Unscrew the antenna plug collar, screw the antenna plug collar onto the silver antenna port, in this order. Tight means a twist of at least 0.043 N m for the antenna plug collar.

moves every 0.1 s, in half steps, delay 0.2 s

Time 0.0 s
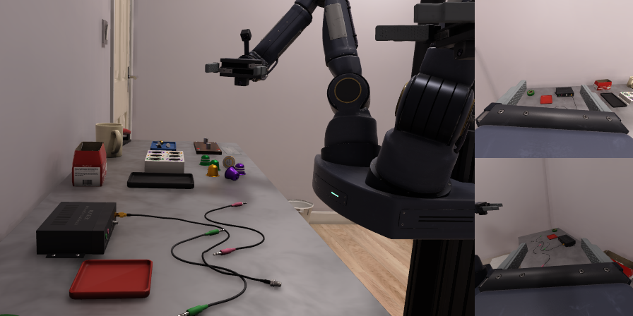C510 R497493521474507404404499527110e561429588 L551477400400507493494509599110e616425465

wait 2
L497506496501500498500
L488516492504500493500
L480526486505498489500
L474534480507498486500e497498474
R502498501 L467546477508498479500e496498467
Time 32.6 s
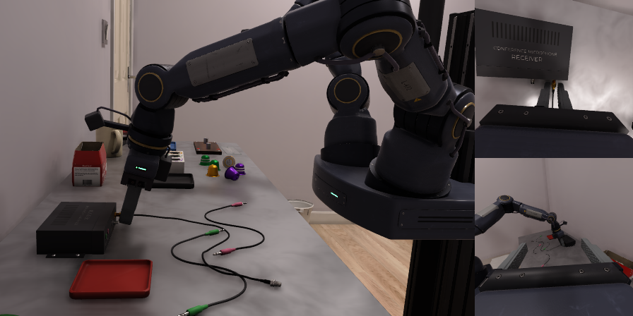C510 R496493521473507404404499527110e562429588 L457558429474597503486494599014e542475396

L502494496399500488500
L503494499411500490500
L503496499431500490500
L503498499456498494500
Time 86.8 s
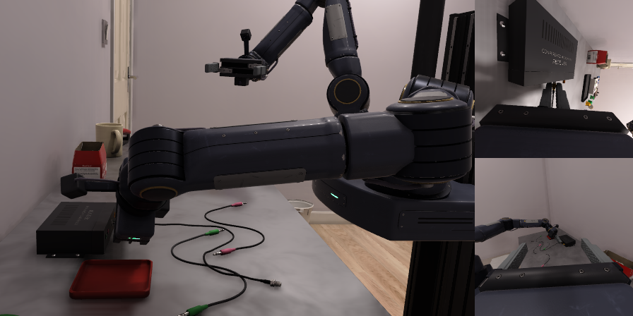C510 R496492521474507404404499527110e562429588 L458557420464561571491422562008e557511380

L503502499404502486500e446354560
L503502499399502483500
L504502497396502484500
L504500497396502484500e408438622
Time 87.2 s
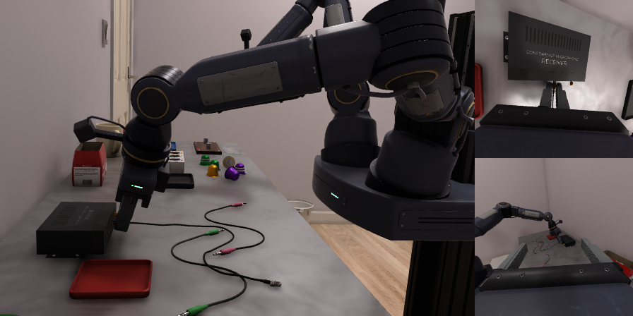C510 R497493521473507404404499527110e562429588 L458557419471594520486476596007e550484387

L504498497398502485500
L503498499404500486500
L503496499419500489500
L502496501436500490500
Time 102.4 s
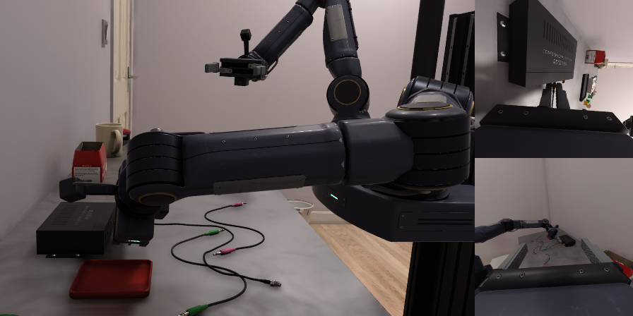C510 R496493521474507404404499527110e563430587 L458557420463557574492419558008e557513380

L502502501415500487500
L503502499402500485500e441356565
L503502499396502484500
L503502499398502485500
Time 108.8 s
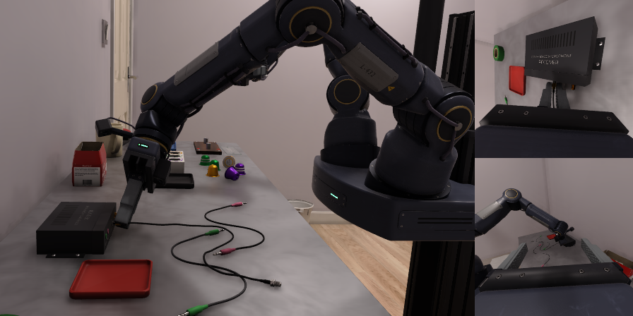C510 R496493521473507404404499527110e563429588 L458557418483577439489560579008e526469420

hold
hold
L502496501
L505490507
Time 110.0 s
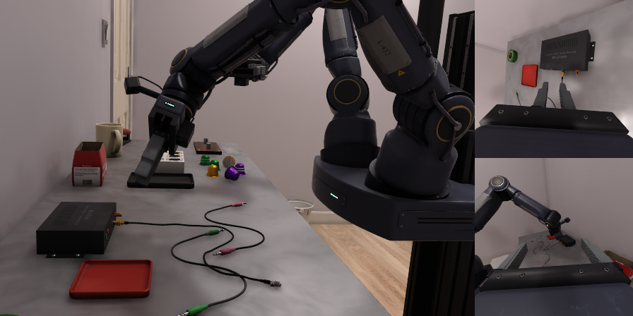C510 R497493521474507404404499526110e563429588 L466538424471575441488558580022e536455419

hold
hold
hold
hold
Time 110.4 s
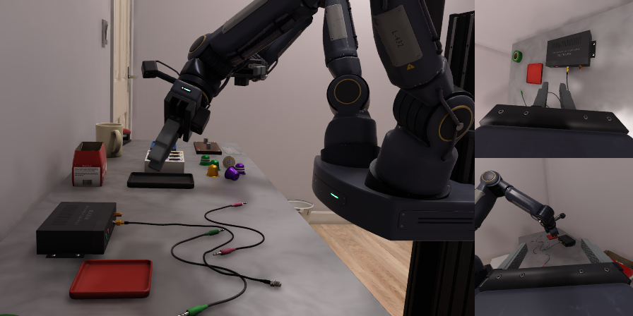C510 R496493521474507404404499526110e562429588 L469533424467575443488557581022e543450417

hold
hold
hold
hold
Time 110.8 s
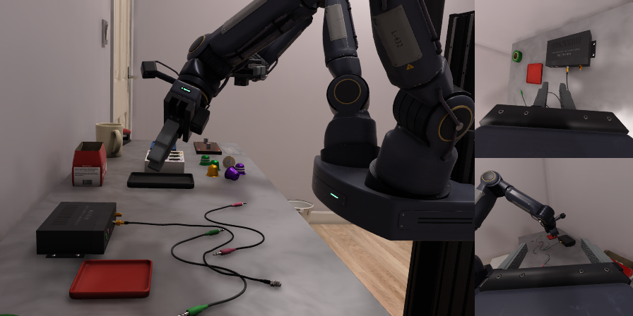C510 R496493521474507404404499526110e562429588 L469533424467575443488557581022e543450417

hold
hold
hold
hold
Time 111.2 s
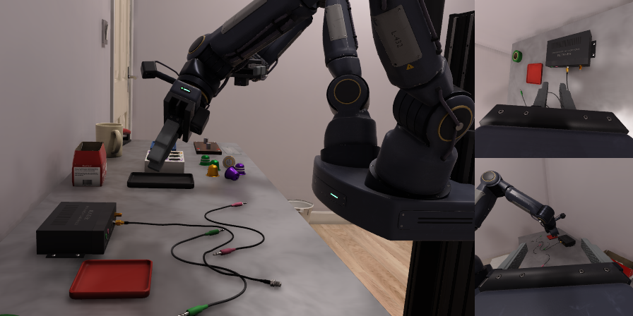C510 R496493521474507404404499527110e562429588 L469533424467575443488557581022e543450417

done
